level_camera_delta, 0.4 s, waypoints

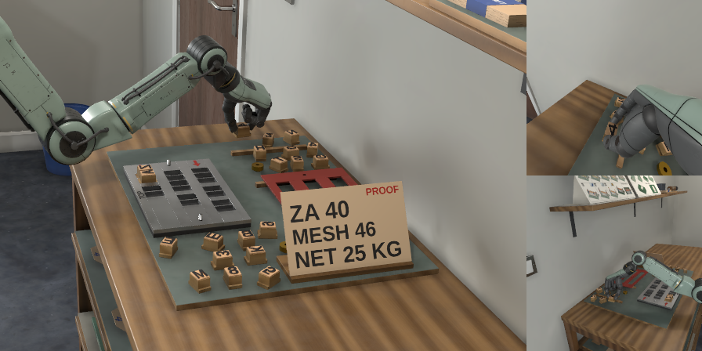R -11 748 1956, -11 94 33, 93 -2 36, 12, tips 20 33 148, 21 77 150, 8 53 79, -13 50 71. Base. Camera 819, 2 41 91, 100 -5 0

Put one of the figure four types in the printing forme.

R449486417500502500488t501511497i501489497m500501497r500502496 B500500500
